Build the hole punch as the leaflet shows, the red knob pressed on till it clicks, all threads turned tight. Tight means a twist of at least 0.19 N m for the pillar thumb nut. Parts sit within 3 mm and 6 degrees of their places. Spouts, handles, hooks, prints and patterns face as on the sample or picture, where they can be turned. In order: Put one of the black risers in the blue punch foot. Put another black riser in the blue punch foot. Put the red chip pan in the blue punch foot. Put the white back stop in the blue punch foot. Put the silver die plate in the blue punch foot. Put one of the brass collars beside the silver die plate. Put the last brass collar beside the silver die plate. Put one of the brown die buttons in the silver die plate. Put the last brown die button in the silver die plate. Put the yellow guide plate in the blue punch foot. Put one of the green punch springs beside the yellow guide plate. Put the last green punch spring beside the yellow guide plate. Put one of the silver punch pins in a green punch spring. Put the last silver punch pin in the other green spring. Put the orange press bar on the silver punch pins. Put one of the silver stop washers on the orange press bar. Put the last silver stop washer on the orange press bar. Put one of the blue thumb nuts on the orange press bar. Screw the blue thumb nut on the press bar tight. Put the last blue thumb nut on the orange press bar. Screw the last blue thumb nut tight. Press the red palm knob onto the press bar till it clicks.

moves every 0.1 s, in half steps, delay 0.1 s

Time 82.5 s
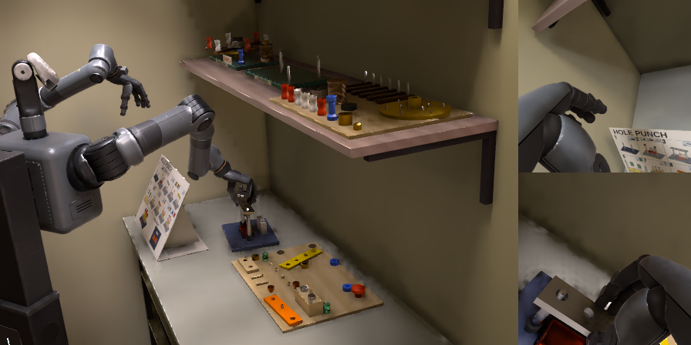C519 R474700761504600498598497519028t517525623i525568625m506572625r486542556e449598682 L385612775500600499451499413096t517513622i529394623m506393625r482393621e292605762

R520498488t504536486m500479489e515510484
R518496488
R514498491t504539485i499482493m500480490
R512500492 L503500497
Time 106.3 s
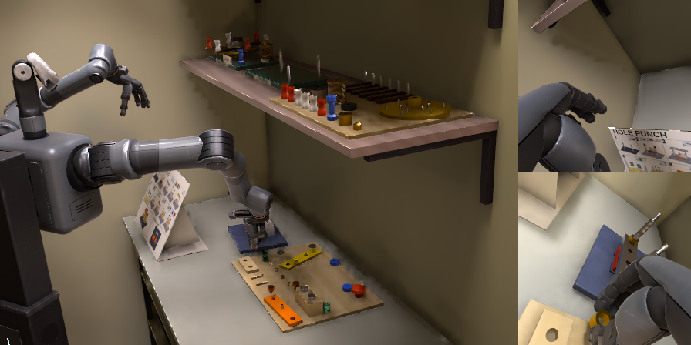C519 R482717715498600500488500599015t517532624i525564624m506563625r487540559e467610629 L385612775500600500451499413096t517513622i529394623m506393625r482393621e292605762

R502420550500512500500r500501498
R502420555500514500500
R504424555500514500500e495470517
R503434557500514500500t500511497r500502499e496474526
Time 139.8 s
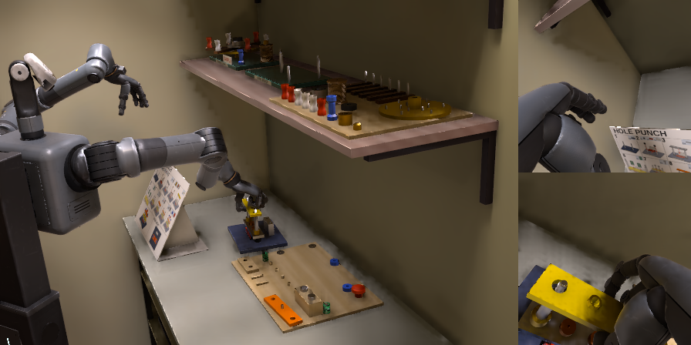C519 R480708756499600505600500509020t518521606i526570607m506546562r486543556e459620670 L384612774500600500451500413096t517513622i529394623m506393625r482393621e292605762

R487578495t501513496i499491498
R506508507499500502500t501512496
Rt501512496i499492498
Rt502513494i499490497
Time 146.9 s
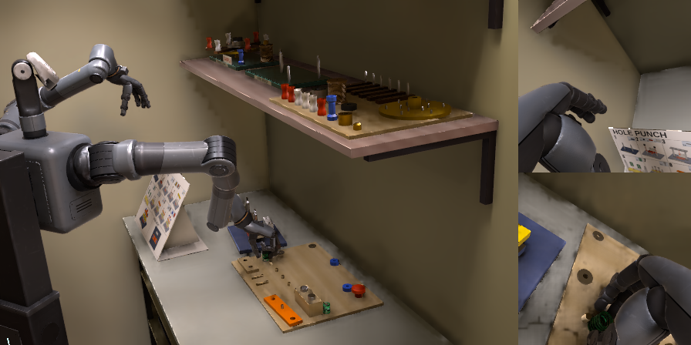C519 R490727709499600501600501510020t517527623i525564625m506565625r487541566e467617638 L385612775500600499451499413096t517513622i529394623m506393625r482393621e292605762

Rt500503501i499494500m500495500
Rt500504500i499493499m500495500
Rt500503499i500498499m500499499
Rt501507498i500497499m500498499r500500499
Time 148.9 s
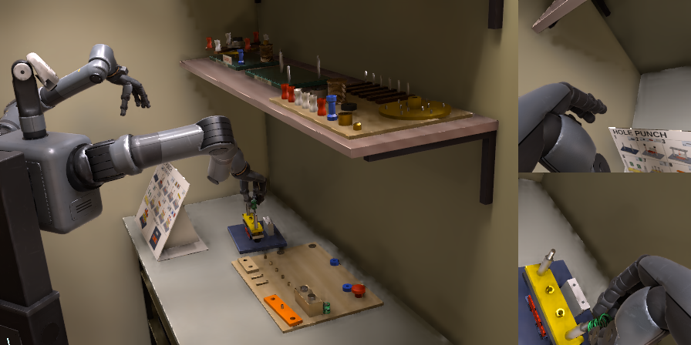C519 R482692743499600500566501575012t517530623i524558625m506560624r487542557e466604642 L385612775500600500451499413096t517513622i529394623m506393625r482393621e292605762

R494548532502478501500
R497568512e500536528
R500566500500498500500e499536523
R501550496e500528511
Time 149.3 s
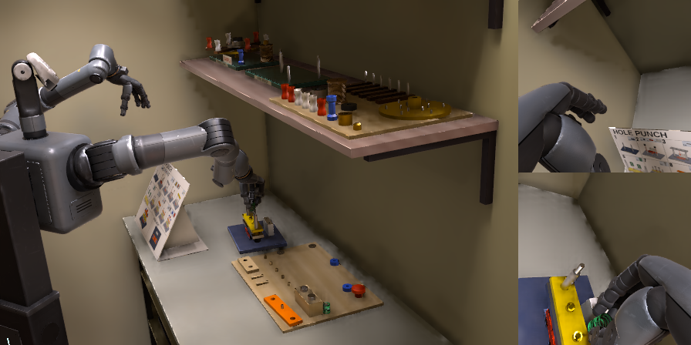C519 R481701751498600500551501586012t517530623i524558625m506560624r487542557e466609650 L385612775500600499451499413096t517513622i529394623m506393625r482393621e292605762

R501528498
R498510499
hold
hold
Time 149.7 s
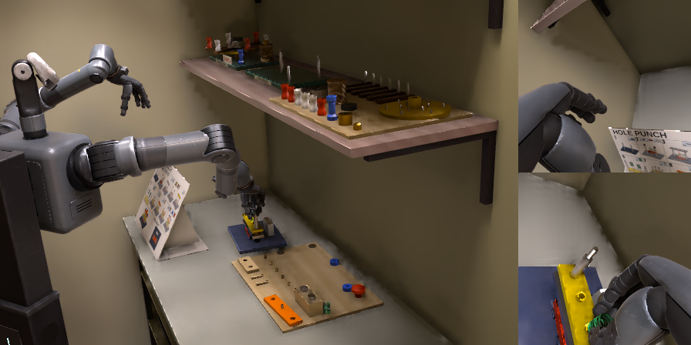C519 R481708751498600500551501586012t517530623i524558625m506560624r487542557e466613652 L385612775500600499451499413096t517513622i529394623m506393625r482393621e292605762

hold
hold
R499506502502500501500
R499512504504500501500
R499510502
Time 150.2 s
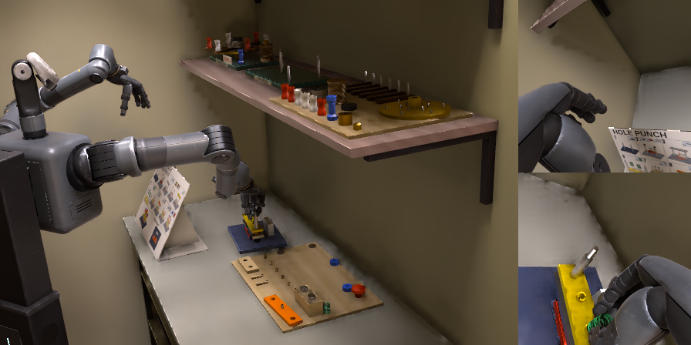C519 R481709751498600501551501586012t517530623i524558625m506560624r487542557e466613652 L385612775500600499451499413096t517513622i529394623m506393625r482393621e292605762

R502504501
R499502502
hold
R499502497
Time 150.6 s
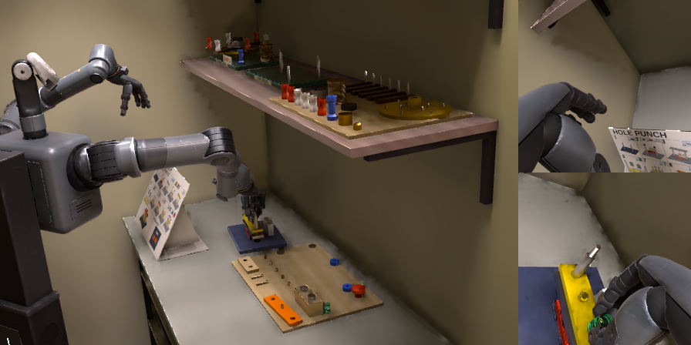C519 R480710751497600501551500586012t517530623i524558625m506560624r487542557e466615652 L385612775500600499451499413096t517513622i529394623m506393625r482393621e292605762

hold
R501504498
R500506500
hold
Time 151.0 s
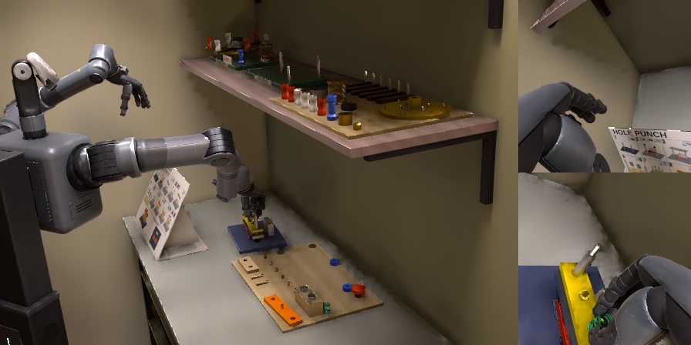C519 R481711751498600501551500586012t517530623i524558625m506560624r487542557e466615652 L385612775500600499451499413096t517513622i529394623m506393625r482393621e292605762

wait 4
R498500499
hold
hold
R501500498
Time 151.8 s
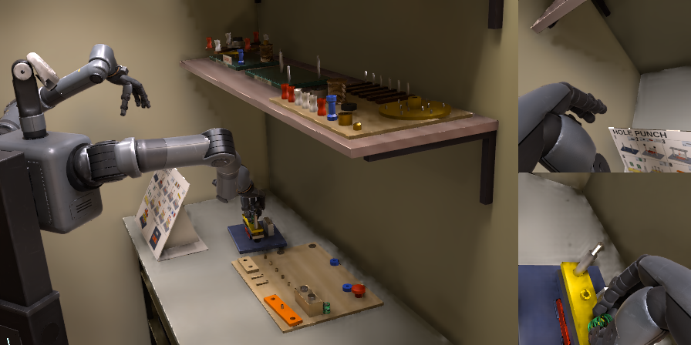C519 R480711751498600501551500586012t517530623i524558625m506560624r487542557e466616652 L385612775500600499451499413096t517513622i529394623m506393625r482393621e292605762

hold
Rt500506499i500497499m500497499r500501500
R500500500t500502500i500499500m500499500
R500502500t500499500i500501500m500501500r500499500
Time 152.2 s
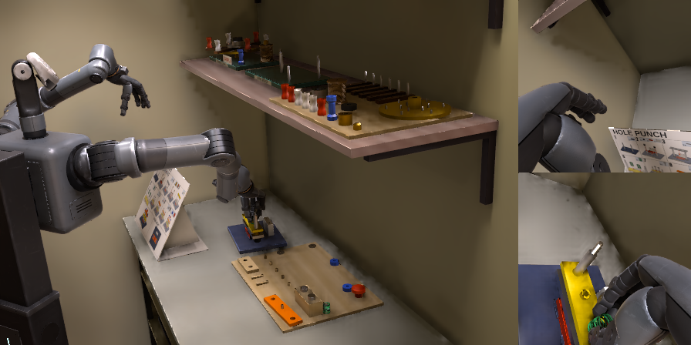C519 R480711751498600501551500586012t517530624i524558625m506560625r487542556e466616652 L385612775500600499451499413096t517513622i529394623m506393625r482393621e292605762

Rt500499500i500501500m500501500r500499500
R498498499t500498500i500502500m500502500
R498486499t500498500i500503500m500503500
R500470500t500495500i501507500m500506500r500500502
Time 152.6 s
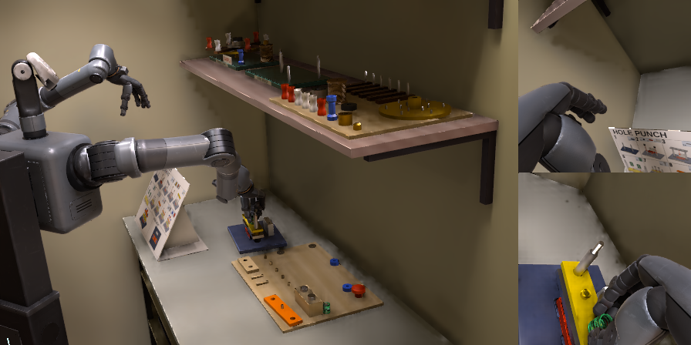C519 R480711751497600501551500586016t516528624i525560625m506562625r487541557e466616652 L385612775500600499451499413096t517513622i529394623m506393625r482393621e292605762

R500450500i501508500m500506500r500499505
R501432498t500499500m500504500r500500506
R504434484r500499506e500452474
R513444468500498500500r500500505
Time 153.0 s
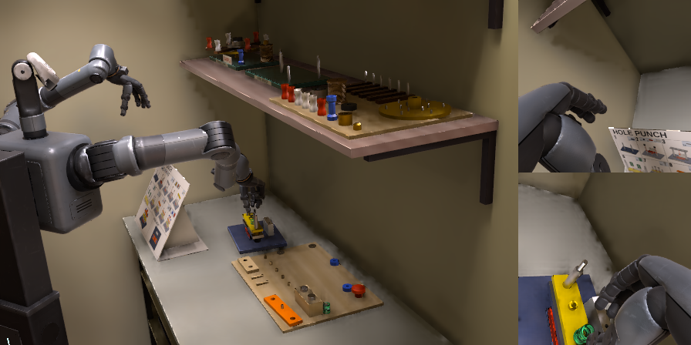C519 R480701751498600502551500586027t516524624i525567625m506568625r487541561e466610649 L385612775500600499451499413096t517513622i529394623m506393625r482393621e292605762

R524466445500494500500
R533488423500492500500r500500502
R536502409500492500500
R538510405497492501500r500500501
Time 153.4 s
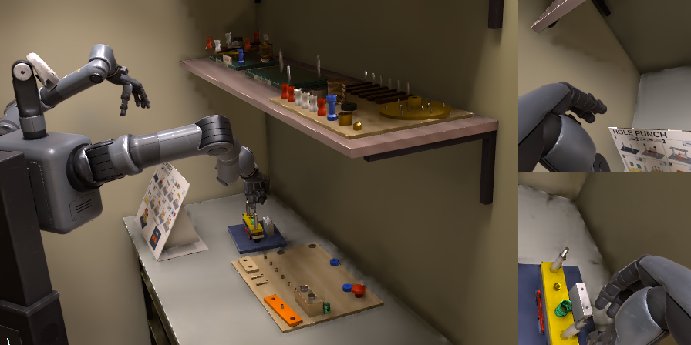C519 R486693737498600502548499588026t516525624i525568625m506568625r487541566e466603637 L385612775500600499451499413096t517513622i529394623m506393625r482393621e292605762

R538514405497492501500
R535514413500492500500
R521508446
hold
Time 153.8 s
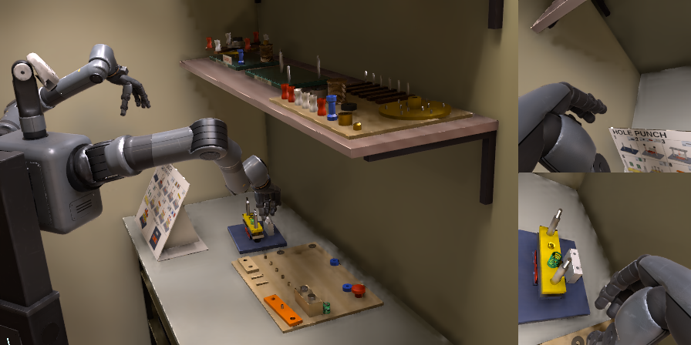C519 R494696717498600501543500590026t516525624i525568625m506568625r487541567e464601622 L385612775500600499451499413096t517513622i529394623m506393625r482393621e292605762

L497500503
hold
hold
L501500498
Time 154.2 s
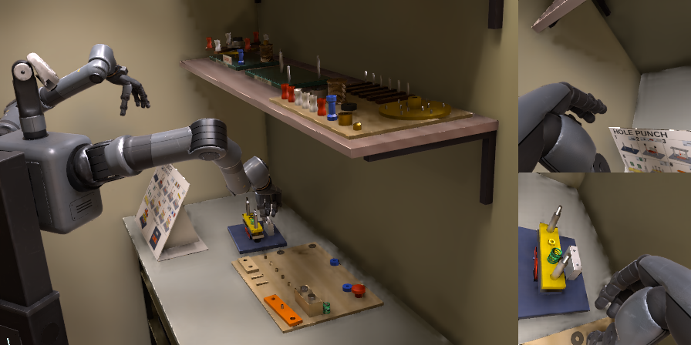C519 R494696717498600501543500590026t516525624i525568625m506568625r487541567e464600620 L385612776500600499451499413096t517513622i529394623m506393625r482393621e291605762

hold
R501500498e500506494 L503500499
Re501516487
Re501518487 L500500500
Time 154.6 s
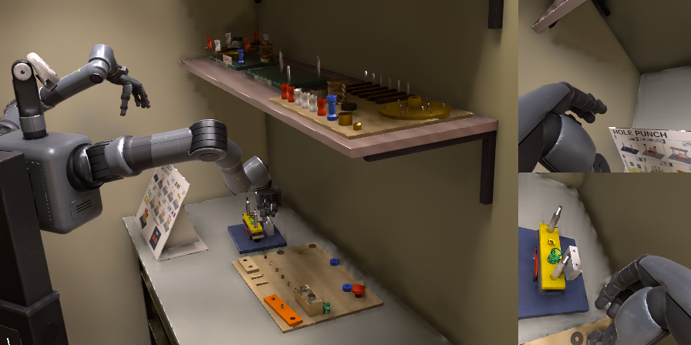C519 R494696717498600501543500590026t516525624i525568625m506568625r487541567e464601620 L385612775500600500451499413096t517513622i529394623m506393625r482393621e292605762

Re501518492
R500498500e500518489
Re500520489
Re500520489
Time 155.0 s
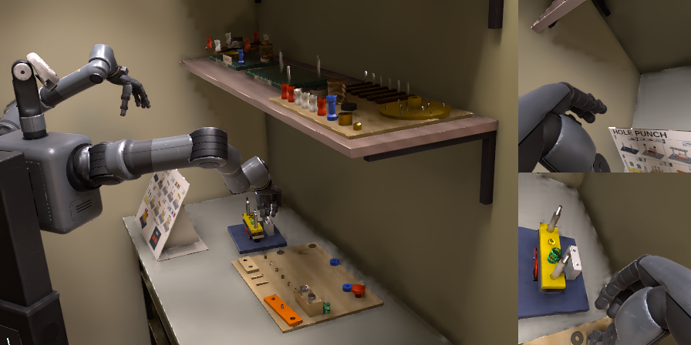C519 R494696717497600501543500590026t516525624i525568625m506568625r487541567e464605617 L385612775500600499451499413096t517513622i529394623m506393625r482393621e292605762

Re500520489
Re500524489
Re499522487
R501500498498500499500e499524491
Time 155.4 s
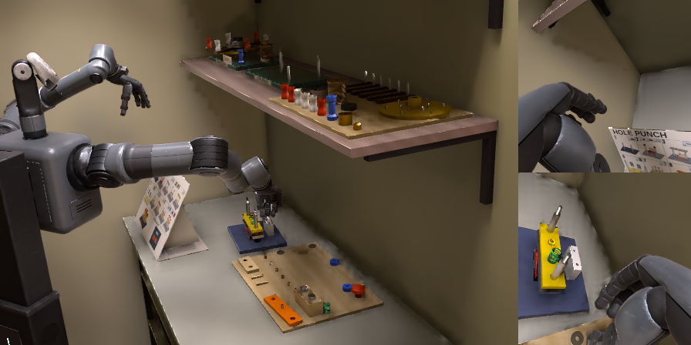C519 R494696717497600501543500590026t516525624i525568625m506568625r487541567e464610615 L385612775500600499451499413096t517513622i529394623m506393625r482393621e292605762

R500498500e498524488
Re498530488
Re498532488
Re497536490
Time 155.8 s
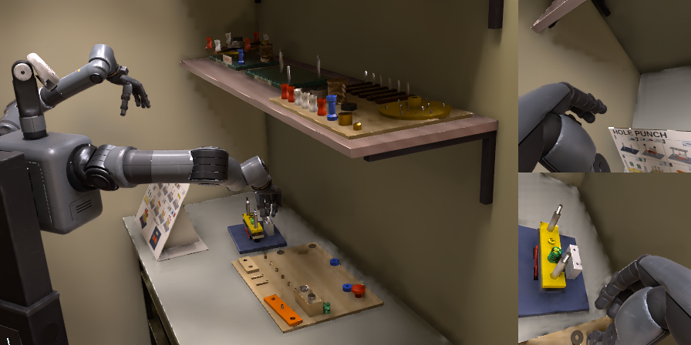C519 R494696717497600501543501590026t516525624i525568625m506568625r487541567e464615612 L385612775500600499451499413096t517513622i529394623m506393625r482393621e292605762

Re494544487
Re493550486
Re490556487
Re487564490
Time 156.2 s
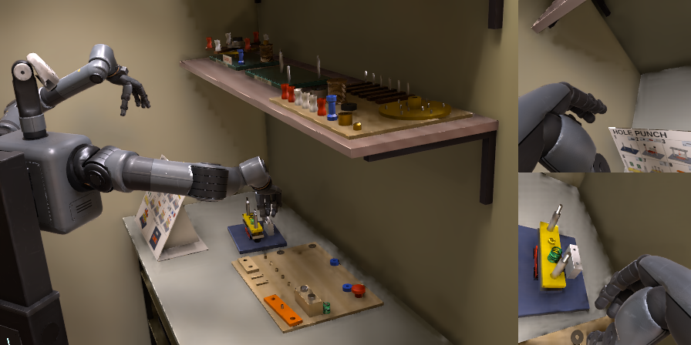C519 R494696717497600501543500590026t516525624i525568625m506568625r487541567e462625610 L385612775500600499451499413096t517513622i529394623m506393625r482393621e292605762

Re488552493
hold
R500500500
hold
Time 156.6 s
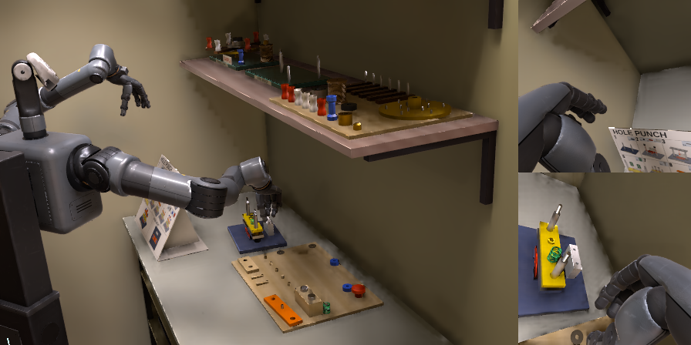C519 R494696717497600501543500590026t516525624i525568625m506568625r487541567e460635608 L385612775500600499451499413096t517513622i529394623m506393625r482393621e292605762

hold
R516506461500496500500
R532514420500492500500
R539516403502492501500
R538516403502492501500
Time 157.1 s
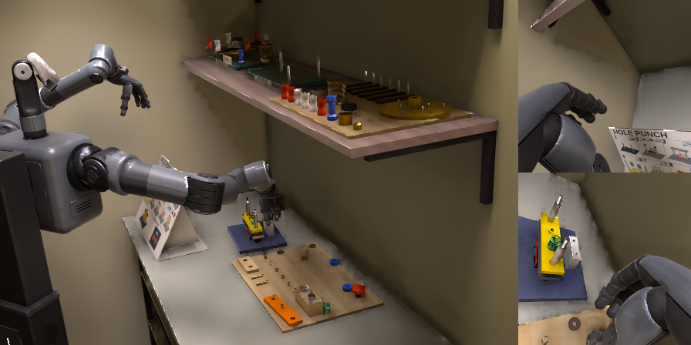C519 R498698708497600501540500592026t516525624i525568625m506568625r487541567e459629603 L385613776500600499451499413096t517513622i529394623m506393625r482393621e292605762

R538516403500492500500
R538516405498492499500
R539516408498492499500 L497500503
R540516406497492501500 L497500501
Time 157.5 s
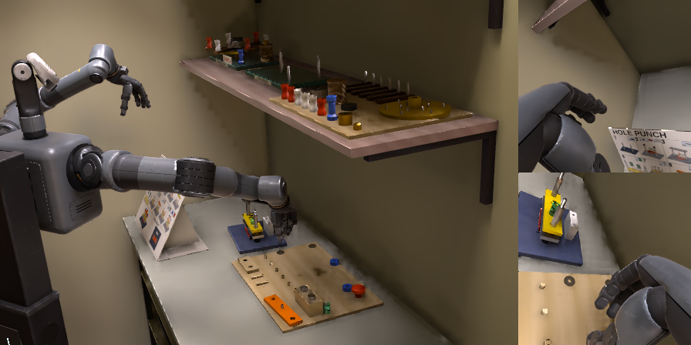C519 R507701686498600502535499594026t516525624i525568625m506568625r487541567e456615595 L385612775500600499451499413096t517513622i529394623m506393625r482393621e292605762

R539518402497492501500
R538518399498492499500 L503500497
R538516399498492499500
R539516403498492499500
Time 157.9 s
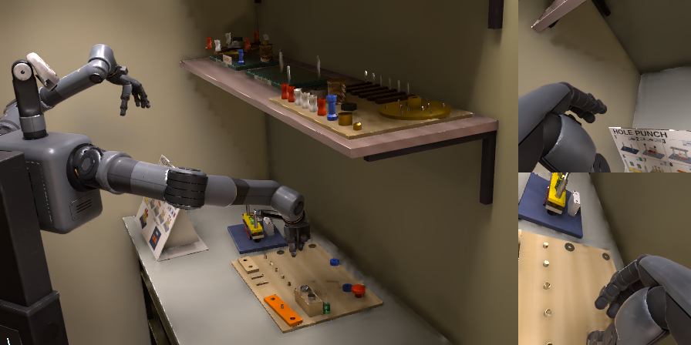C519 R515705665498600501529500596026t516525624i525568625m506568625r487541567e451621587 L385612775500600499451499413096t517513622i529394623m506393625r482393621e292605762

R538518405500492500500e488536491
R538518405500492500500
R539518408498490499500
R539522408498492499500
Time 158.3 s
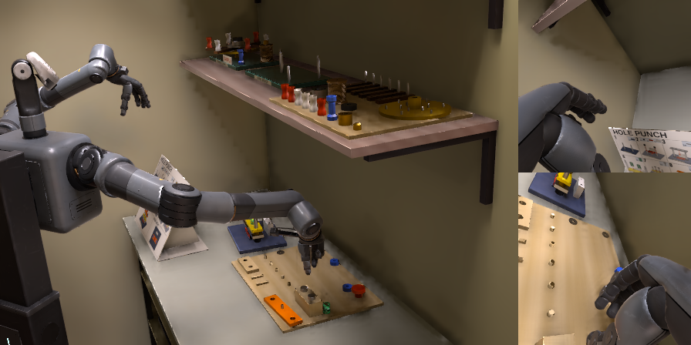C519 R524709644498600501523499597026t516525624i525568625m506568625r487541567e447630584 L385612775500600499451499413096t517513622i529394623m506393625r482393621e292605762

R533528423498494499500
R524534439497494501500
R515532463
R507526483498498499500
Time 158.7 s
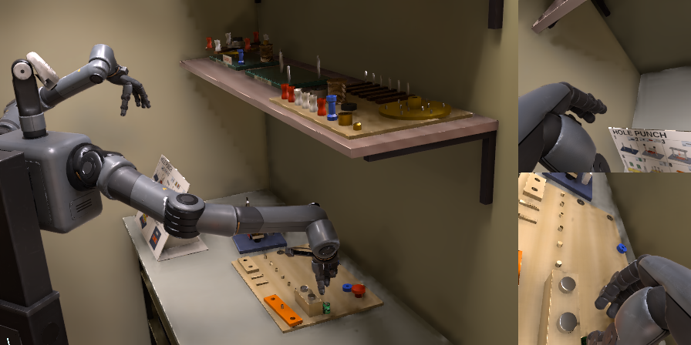C519 R531715627498600501518500598026t516525624i525568625m506568625r487541567e449638589 L385612775500600500451499413096t517513622i529394623m506393625r482393621e292605762

R500516494
hold
L498498499
hold
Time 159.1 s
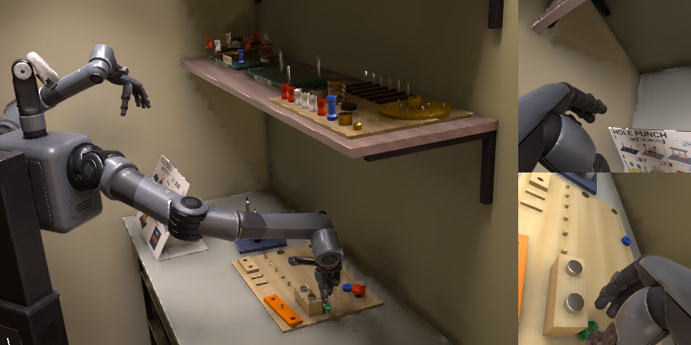C519 R532719625498600500517500599026t516525624i525568625m506568625r487541567e450641592 L385612775500600499451499413096t517513622i529394623m506393625r482393621e292605762

R500500500
R500508500
R502518501
R502528501
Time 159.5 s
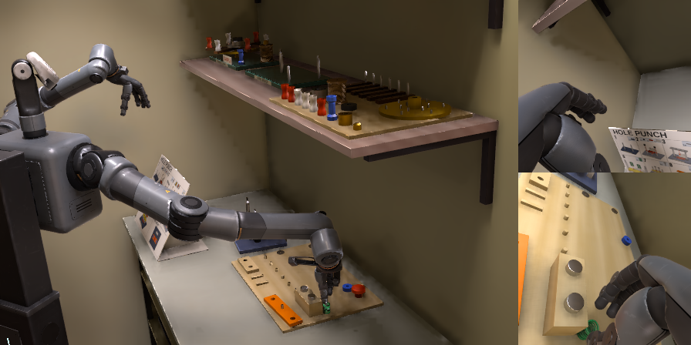C519 R532719625498600500517500599026t516525624i525568625m506568625r487541567e450641592 L385612775500600499451499413096t517513622i529394623m506393625r482393621e292605762

R500534500
R500528500
R500518500
R500508500
